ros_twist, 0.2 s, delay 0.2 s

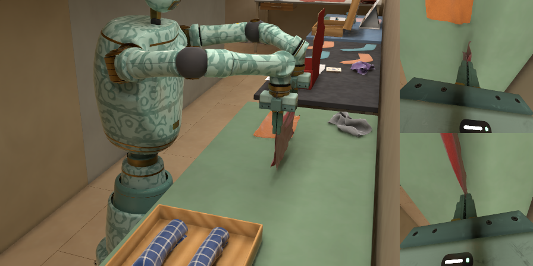R 574 -165 978, 0 -1 -100, 100 -1 0, 2. L 579 106 978, 0 1 -100, 100 -2 0, 2. Base. Camera 805 -1503 1512, -32 87 -38, 94 34 0

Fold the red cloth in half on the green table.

right_twist: {linear: {x: -0.003, y: -0.021, z: -0.028}, angular: {x: 0.00, y: 0.00, z: 0.00}}
right_gripper: {position: 0.001}
left_twist: {linear: {x: 0.000, y: -0.021, z: -0.030}, angular: {x: 0.00, y: 0.00, z: 0.00}}
left_gripper: {position: 0.002}
cmd_vel: {linear: {x: 0.000, y: 0.000}, angular: {z: 0.00}}
